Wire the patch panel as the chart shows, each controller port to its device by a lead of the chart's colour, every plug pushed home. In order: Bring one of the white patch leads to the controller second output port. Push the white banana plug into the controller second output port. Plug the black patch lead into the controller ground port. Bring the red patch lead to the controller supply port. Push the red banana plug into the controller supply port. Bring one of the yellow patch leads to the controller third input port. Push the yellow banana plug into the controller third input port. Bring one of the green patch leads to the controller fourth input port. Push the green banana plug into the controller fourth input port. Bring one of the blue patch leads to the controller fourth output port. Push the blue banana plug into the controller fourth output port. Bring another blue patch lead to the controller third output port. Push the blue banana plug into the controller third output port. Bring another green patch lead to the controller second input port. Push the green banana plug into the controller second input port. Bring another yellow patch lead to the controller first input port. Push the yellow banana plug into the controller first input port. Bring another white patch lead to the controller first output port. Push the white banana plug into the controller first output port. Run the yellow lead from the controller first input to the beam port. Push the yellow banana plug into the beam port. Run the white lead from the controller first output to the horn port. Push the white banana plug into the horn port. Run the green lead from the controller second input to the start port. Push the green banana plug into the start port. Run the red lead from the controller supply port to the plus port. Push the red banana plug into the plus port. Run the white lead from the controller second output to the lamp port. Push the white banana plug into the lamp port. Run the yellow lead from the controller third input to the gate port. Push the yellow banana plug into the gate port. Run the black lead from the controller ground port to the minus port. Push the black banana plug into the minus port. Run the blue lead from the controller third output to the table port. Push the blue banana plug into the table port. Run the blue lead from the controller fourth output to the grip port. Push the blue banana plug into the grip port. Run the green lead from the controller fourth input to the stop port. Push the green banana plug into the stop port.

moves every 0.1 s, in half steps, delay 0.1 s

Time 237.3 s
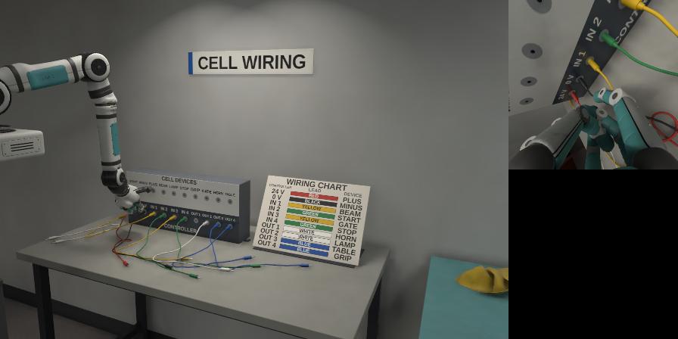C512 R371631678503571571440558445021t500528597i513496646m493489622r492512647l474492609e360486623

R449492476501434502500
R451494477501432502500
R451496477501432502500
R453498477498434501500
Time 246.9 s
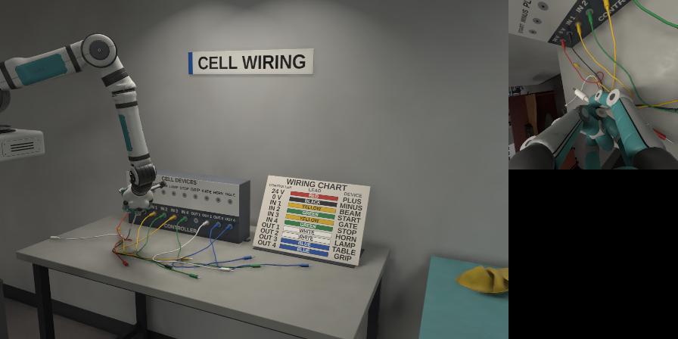C512 R391619631472570565468557425016t500528598i505495641m493489622r495503642l474492609e381476583

R604536518499570498500
R599548543499568498500
R591556564499564498500
R582558575499558498500
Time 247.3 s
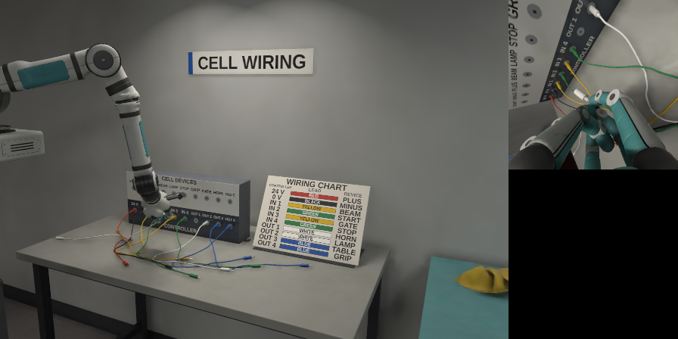C512 R415628636507571570434556450015t500528597i505495641m493489622r495503642l474492609e384484582

R570556577499548498500
R556550573499536498500
R535540560499520498500
R520528546
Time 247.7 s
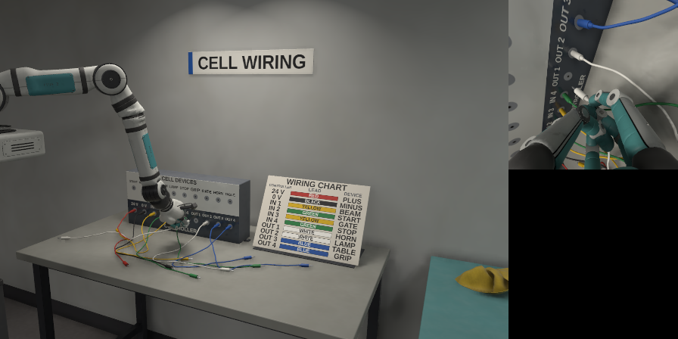C512 R431641652529571564422556473016t500528598i505495641m493489622r495503642l474492609e382500597

R509514529
hold
hold
hold
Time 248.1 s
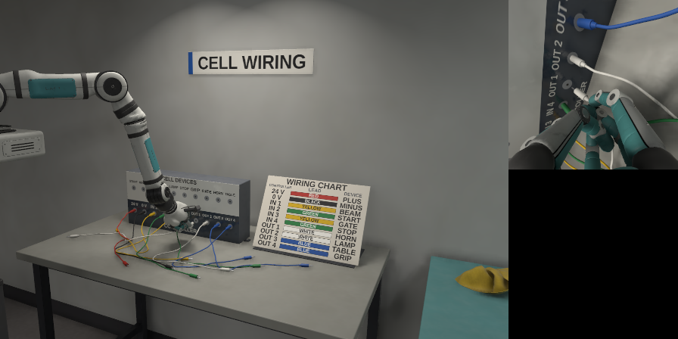C512 R433643656529571564422556473015t500528598i505495641m493489622r495503642l474492609e382503599

hold
hold
hold
hold
R496496499
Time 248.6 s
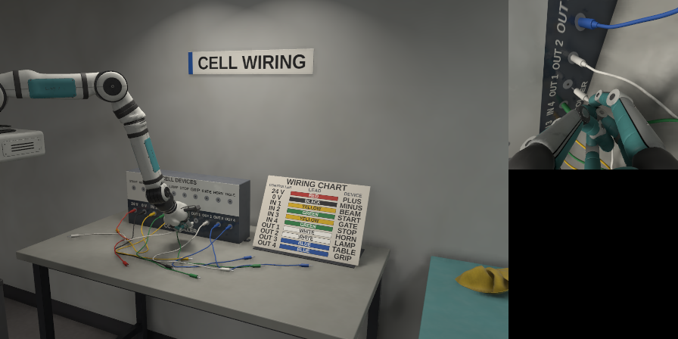C512 R433643656530571564422556473015t500528598i505495641m493489622r495503642l474492609e382503599

hold
hold
hold
hold
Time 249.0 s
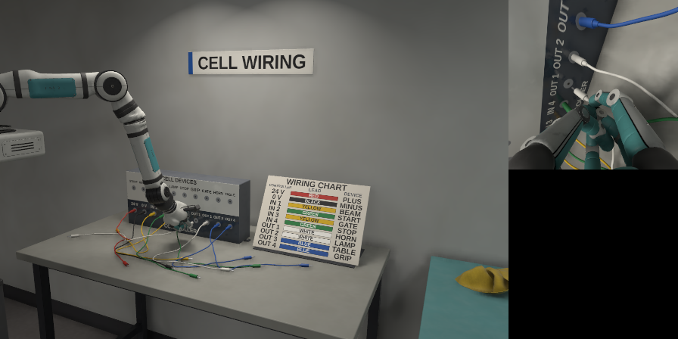C512 R432643656530571564422557473015t500528598i505495641m493489622r495503642l474492609e382503599

R500498506501504498500
R500496513503508497500
R499496509501506498500
hold
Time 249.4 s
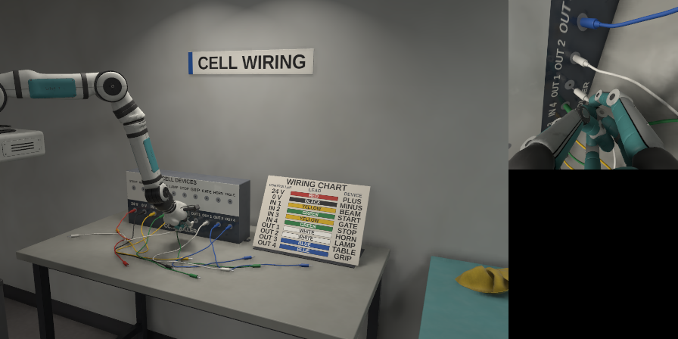C512 R432642658532570564422558476015t500528598i505495641m493489622r495503642l474492609e381503601

hold
hold
hold
hold
R500498500
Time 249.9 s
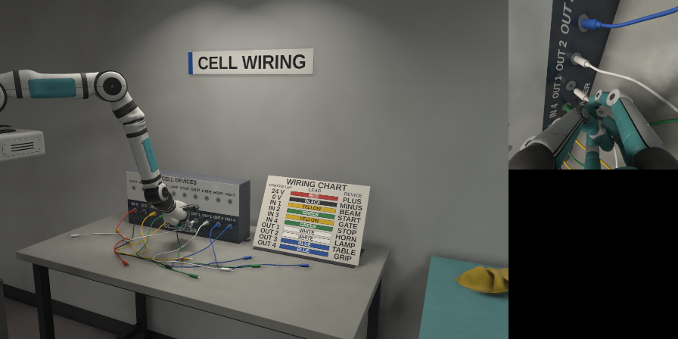C512 R433642658533570563422558477015t500528598i505495641m493489622r495503642l474492609e381503601

R502500501
R503500503
R501498504
R500496506
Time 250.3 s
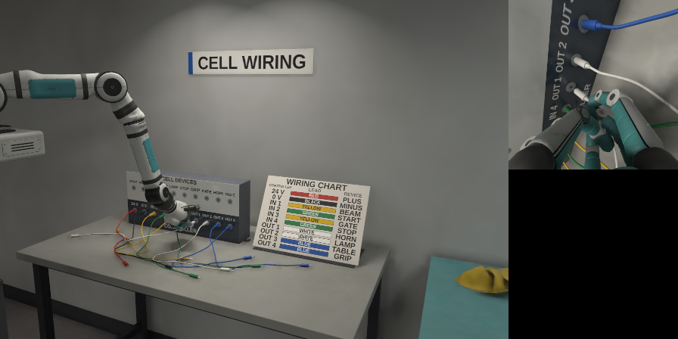C512 R433643659533570563422558477015t500528598i505495641m493489622r495503642l474492609e381503601

R500496506
R498496507
R495496510
R498494513
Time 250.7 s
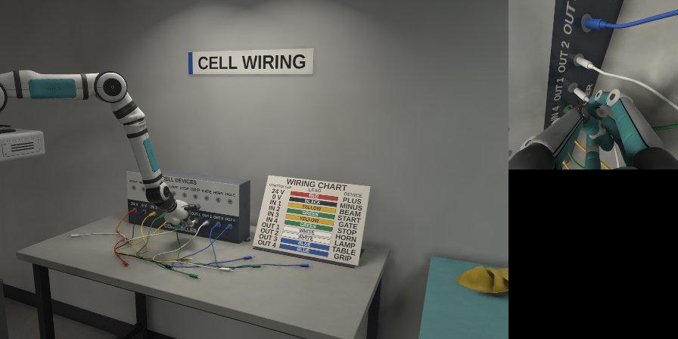C512 R433642660533570563422558477015t500528598i506495641m493489622r495504642l474492609e380504602

R505492515
R509492516
R509494514
R509492514
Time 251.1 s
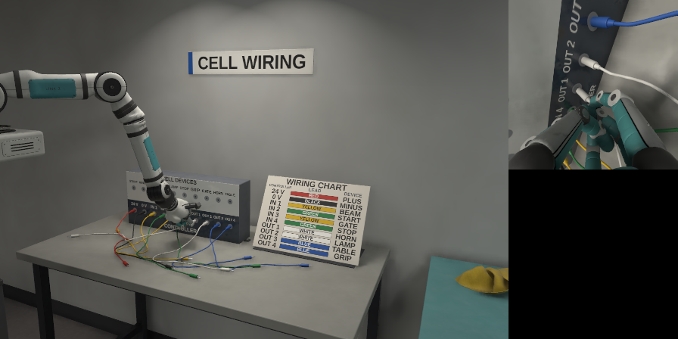C512 R434642663533570563422558477015t500528598i506498641m493489622r496505642l474492609e379503603

R507492515
R507494515i491501494r504492494
R505496515i490501493r504491493
R507496515i489501493r504490493
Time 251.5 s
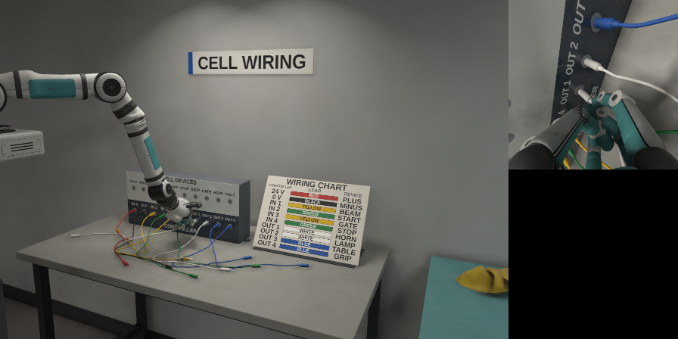C512 R435641664533570563422557477016t500528599i507499641m493489621r497506642l474492609e379504604

hold
R504496507
R501498504r505490493
R499500496
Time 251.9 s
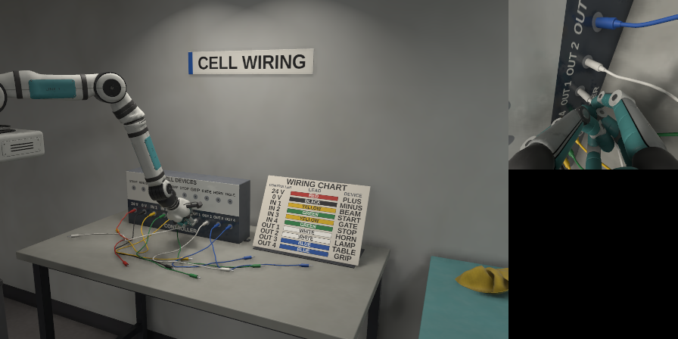C512 R435642664533570563422557477016t500529598i507499641m493489622r497506641l474492609e379504604

R495500489
R495500491
hold
hold
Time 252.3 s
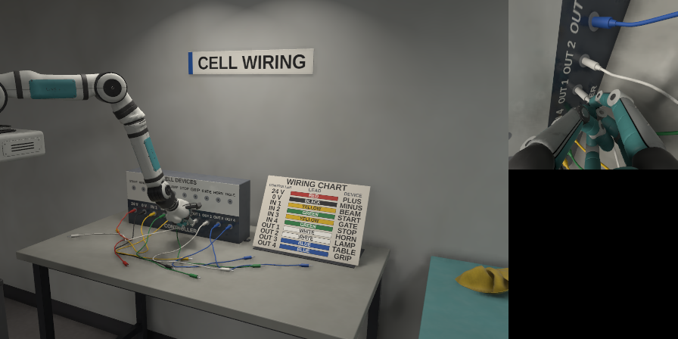C512 R434642663533570563422558477015t500528598i505496641m493489622r495503641l474492609e379504603

hold
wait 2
R497498497
hold
hold
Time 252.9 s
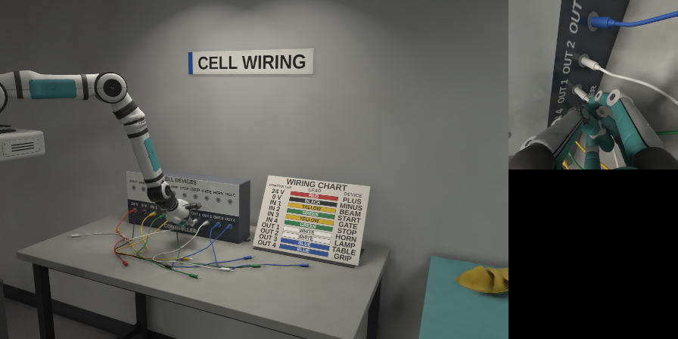C512 R434642663533570563422558477015t500528598i505496641m493489622r495502641l474492609e380504603

Ri507500505r497509506
hold
Ri507500505
Ri505500503
hold
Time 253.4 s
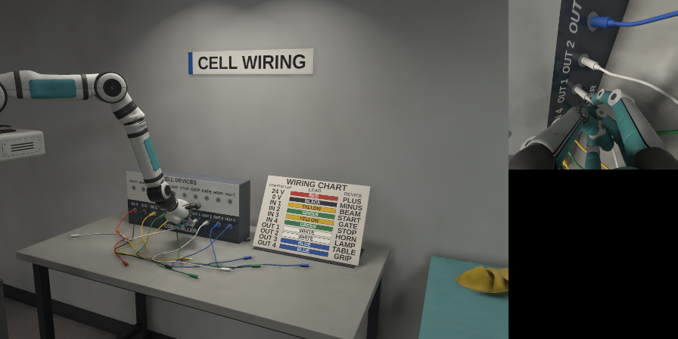C512 R434642662533570563422558477020t500528598i511496645m493489621r493510646l474492609e380504603

hold
hold
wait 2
R491478490
R482460481500498500500
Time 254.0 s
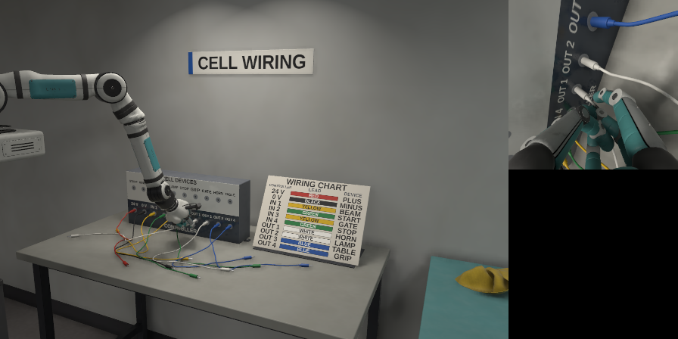C512 R434642662533570563422558477021t500528598i513496647m493489622r492511647l474492609e380504603

R458448479498486501500
R432448481494468502500
R414452485490454503500
R404458487489446504500
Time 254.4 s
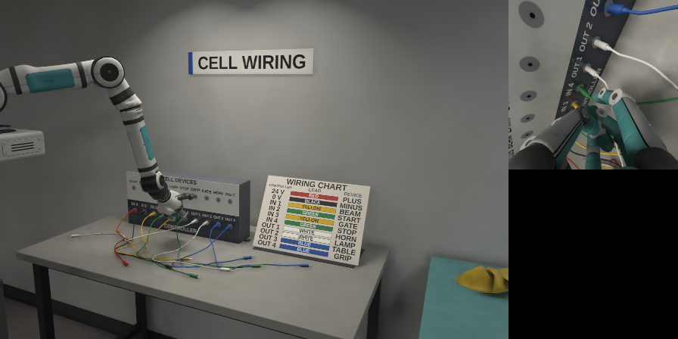C512 R423631658523572566426557463020t500528598i513496647m493489622r492511647l474492609e379492601

R405462489489440504500
R407466491488438502500
R412466491487440500500
R412466493487440500500
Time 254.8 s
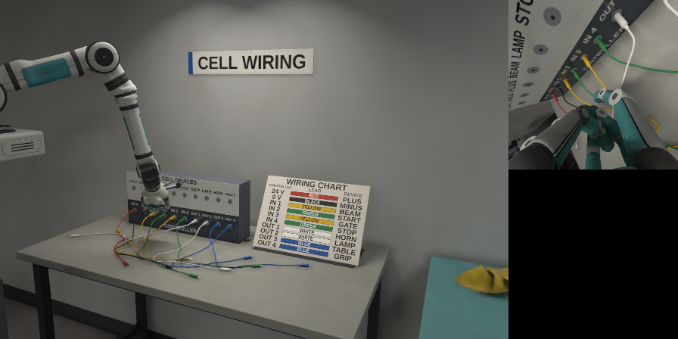C512 R402624656494578562449551431021t500528598i513496647m493489622r492511647l474492609e376480600

R410466494489438499500
R408466493489438497500
R401464491488440495500
R397462492490444495500
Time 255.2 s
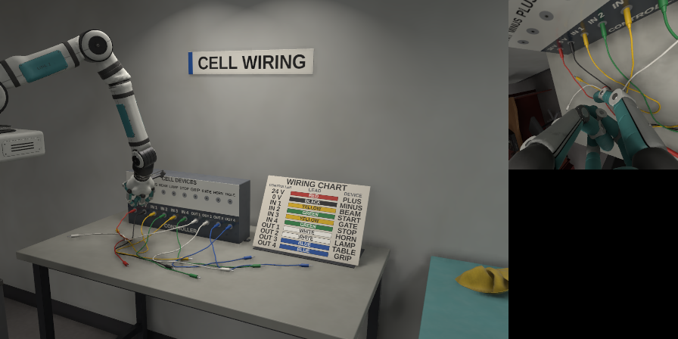C512 R379616654470584545491544411021t500528598i513496647m493489622r492511647l474492609e367468604

R401464492493454496500
R412468491494468495500
R431474492498482499500
R450482492
